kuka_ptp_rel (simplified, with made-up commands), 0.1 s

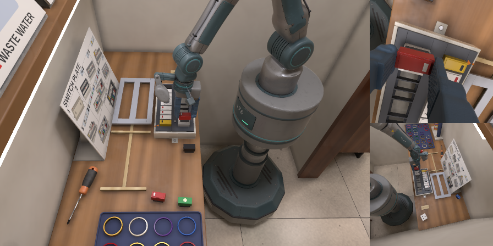R joints 1 22 127 -3 26 113, 468 -13 964, 8 -2 -100, 92 -37 9, 44. Torso joints 226. Base. Camera 766 616 1731, -30 -57 -76, -91 42 4

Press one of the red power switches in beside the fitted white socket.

PTP_REL {A1 2.46, A2 0.51, A3 1.17, A4 0.26, A5 -1.97, A6 -2.45}
GRIP(33.8)
